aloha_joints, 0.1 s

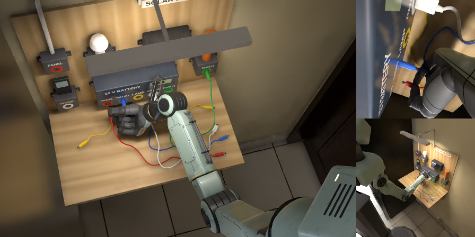R joints 16 21 79 37 -81 119, 736 -14 995, 68 70 -20, -15 -13 -98, 0, tips 22 43 129, 25 66 132, 8 54 75, -14 52 68. Torso joints 789. Base. Camera 134 317 2405, 29 -32 -90, -64 -76 7
[0.282, 0.368, 1.382, 0.641, -1.408, 2.074, 0.00, 0.022, 0.043, 0.129, 0.025, 0.066, 0.132, 0.008, 0.054, 0.075, -0.014, 0.052, 0.068, 0.789, 0.000, 0.000, 0.000]

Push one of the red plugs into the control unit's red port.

[0.284, 0.394, 1.347, 0.643, -1.402, 2.066, 0.00, 0.023, 0.051, 0.125, 0.026, 0.057, 0.127, 0.008, 0.054, 0.075, -0.014, 0.052, 0.068, 0.789, 0.000, 0.000, 0.000]
